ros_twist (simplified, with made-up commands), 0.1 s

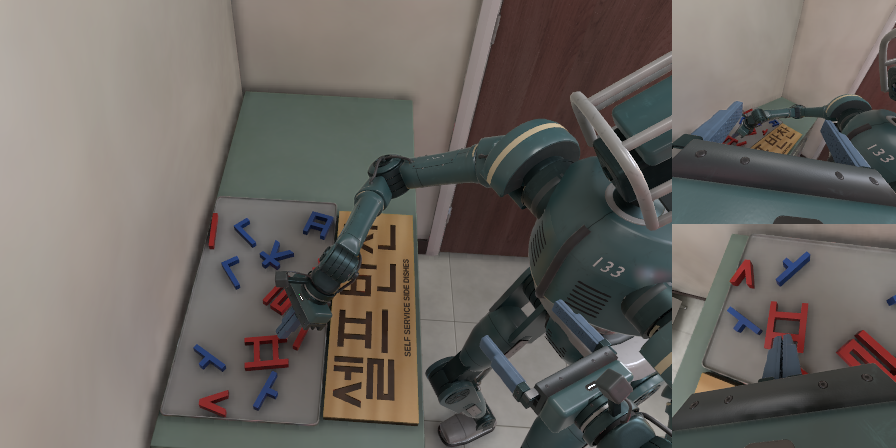R 565 -232 879, 59 0 -81, -1 -100 -1, 1. L 346 124 1291, 5 -100 -7, -100 -5 0, 110. Base. Camera 744 367 1946, -29 -58 -76, -91 42 2

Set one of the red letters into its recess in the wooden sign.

right_twist: {linear: {x: 0.019, y: -0.003, z: 0.000}, angular: {x: 0.00, y: -0.04, z: -0.13}}
right_gripper: {position: 0.000}
left_twist: {linear: {x: 0.000, y: 0.000, z: 0.000}, angular: {x: 0.00, y: 0.00, z: 0.00}}
left_gripper: {position: 0.110}
cmd_vel: {linear: {x: 0.000, y: 0.000}, angular: {z: 0.00}}
